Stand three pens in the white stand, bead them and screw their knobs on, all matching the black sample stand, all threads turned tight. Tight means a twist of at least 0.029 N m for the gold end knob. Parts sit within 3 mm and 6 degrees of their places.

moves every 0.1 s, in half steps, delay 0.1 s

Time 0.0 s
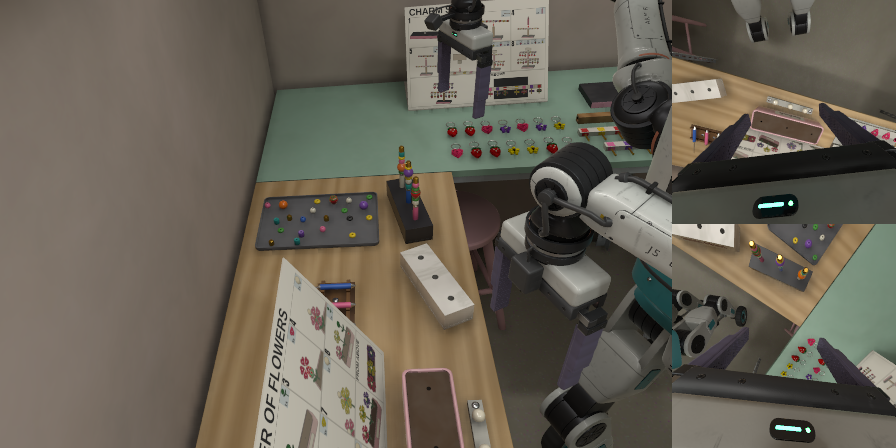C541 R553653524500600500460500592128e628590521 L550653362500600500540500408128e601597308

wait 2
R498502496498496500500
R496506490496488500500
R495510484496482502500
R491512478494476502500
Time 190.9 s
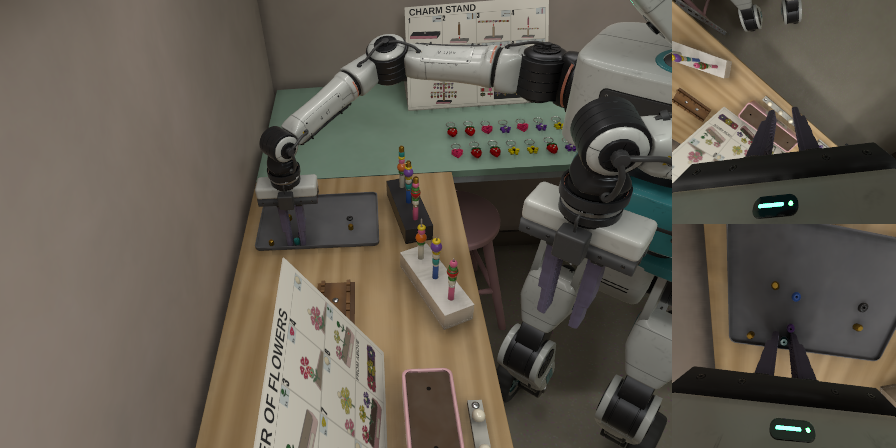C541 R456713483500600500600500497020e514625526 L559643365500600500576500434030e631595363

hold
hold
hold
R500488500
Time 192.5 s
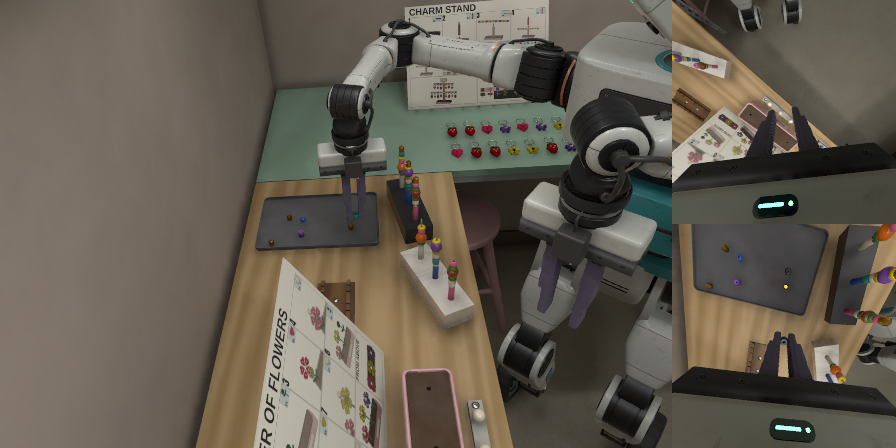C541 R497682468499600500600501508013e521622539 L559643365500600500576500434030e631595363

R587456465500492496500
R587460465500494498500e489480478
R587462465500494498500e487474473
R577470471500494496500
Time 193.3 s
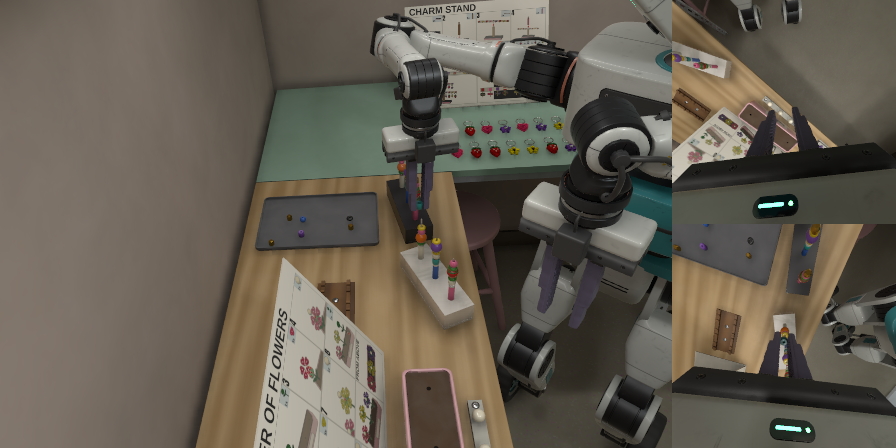C541 R524670457500600500599500515013e517616531 L559643365500600500576500434030e631595363

R500500500
hold
hold
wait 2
R502510492
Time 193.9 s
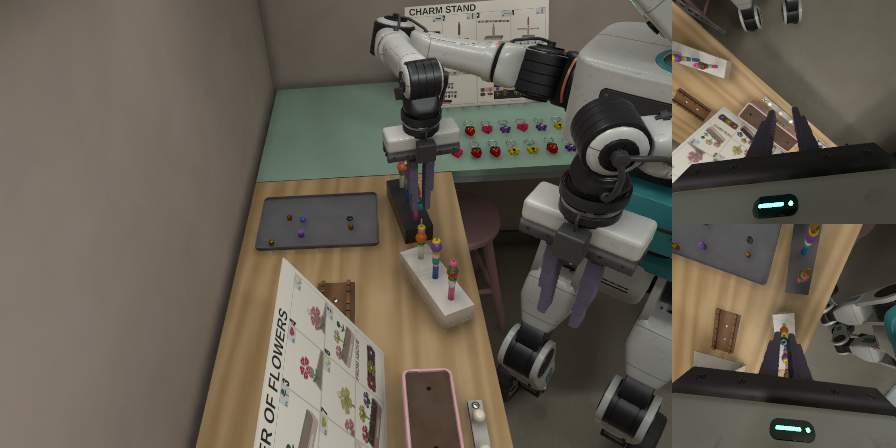C541 R524670457500600500599500515013e517616531 L558643365500600500575500434030e631595363

R504520488
R502522492
R502520498
R502520500
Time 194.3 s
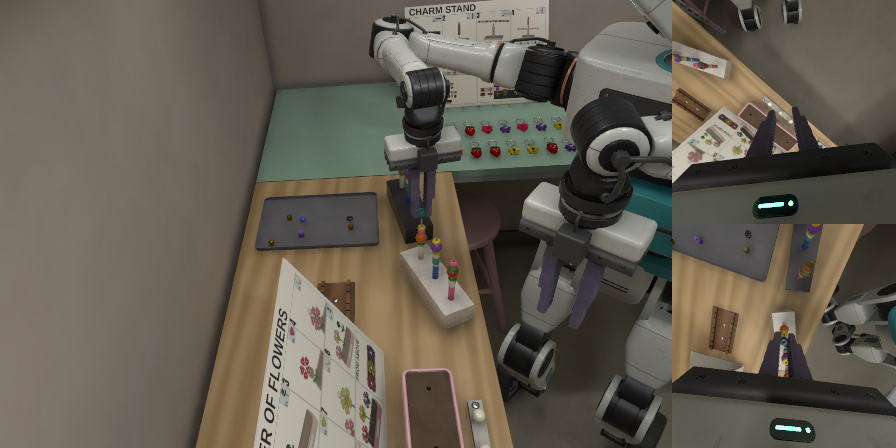C541 R524674455500600500599500515013e516616529 L559643365500600500576500434030e631595363

R500518500
R500520500
R500522502
R500518502
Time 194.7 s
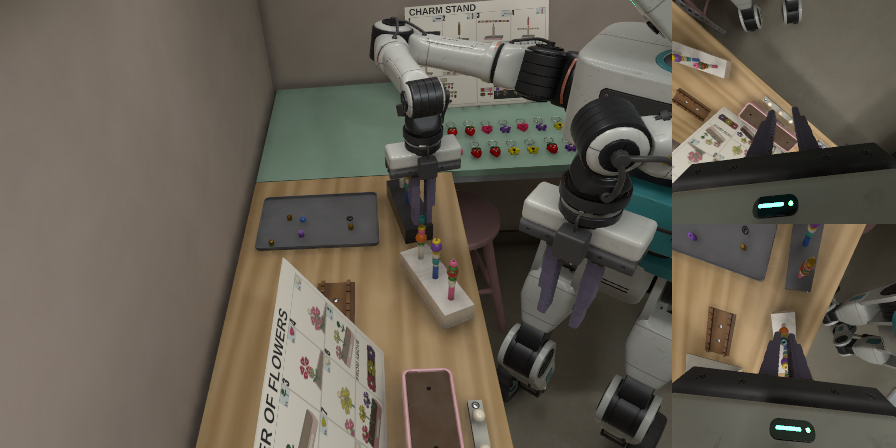C541 R525679455500600500599500515013e516618530 L559643365500600500576500434030e631595363

R500512500
hold
hold
hold
R500500500500500500510
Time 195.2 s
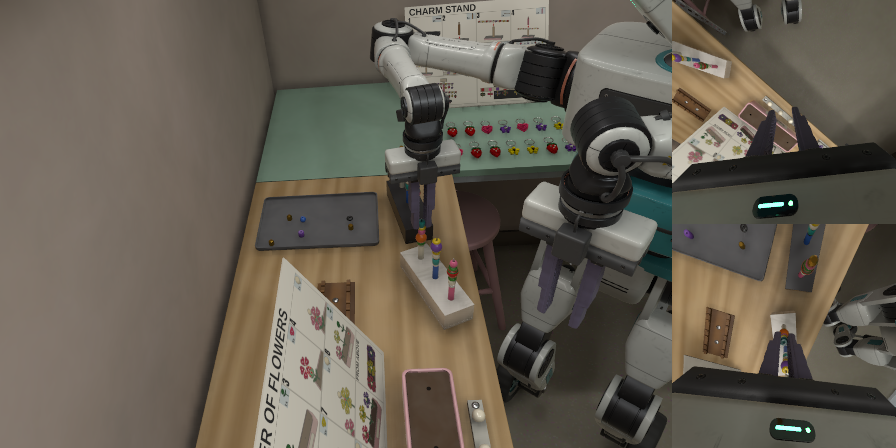C541 R524681456500600500599500515013e516618530 L559643365500600500576500434030e631595363

R500500500500500500508
hold
hold
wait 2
R500488500 L500500500500522500500
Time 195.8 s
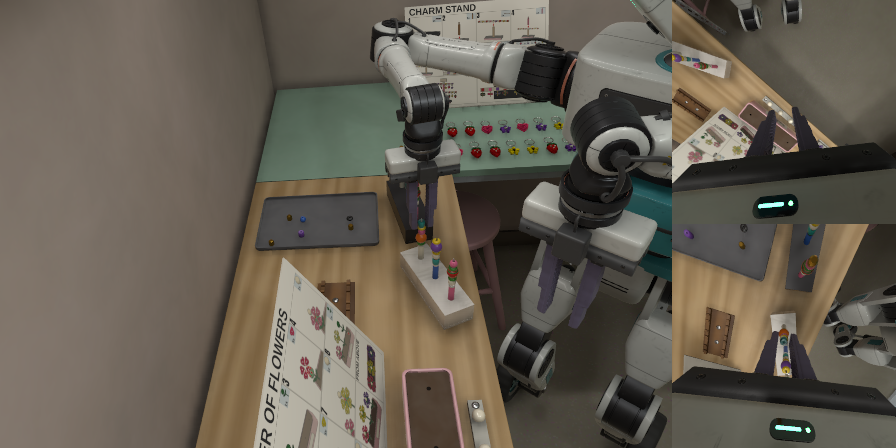C541 R524681456500600500599500515021e516618530 L559643365500600500576500434030e631595363

R500468500 L500500500500562500500
R482458505 L500500500500588500500
R451462516500502500500 L500500500500596500500
R427484525500504500500 L500500500500598500500e498502500
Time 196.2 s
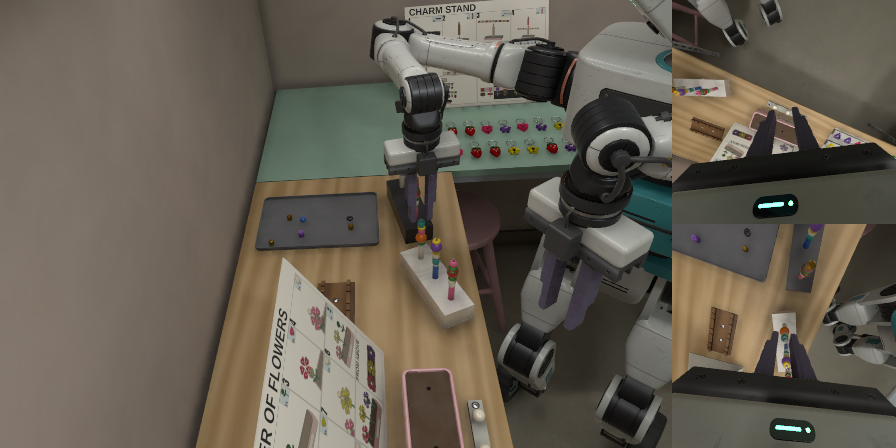C541 R523675456500600500599500515021e517618530 L558643365500600500544500410030e630597362

R413514529500506500500 L500500500500598500500
R409534533502506500500 L500500500500598500500
R407540532502506500500 L500500500500598500500
R405542530500506502500 L500500500500598500500e498502500
